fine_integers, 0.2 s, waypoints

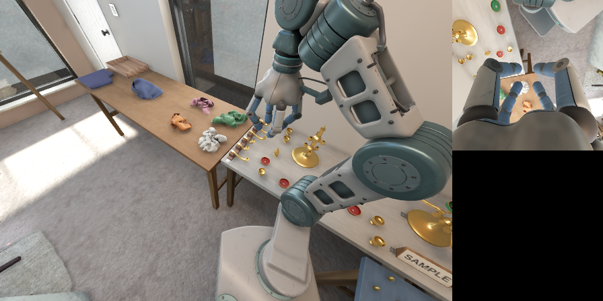R 367 66 1245, 0 0 -100, 0 100 0, 38, tips 0 -29 158, 29 0 157, 0 29 157, -29 0 157. Base. Head 4 51. Camera 17 168 1549, 63 4 -77, 6 -100 0
36656,6565,124481,3,-31402,10,3829,0,-2867,15753,2863,0,15729,0,2863,15729,-2862,0,15729,0,0,0,644,8848

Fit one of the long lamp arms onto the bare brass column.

36546,6554,124523,2,-31415,-1,3839,0,-2861,15756,2874,0,15725,0,2874,15725,-2874,0,15724,1021,20,421,643,8848
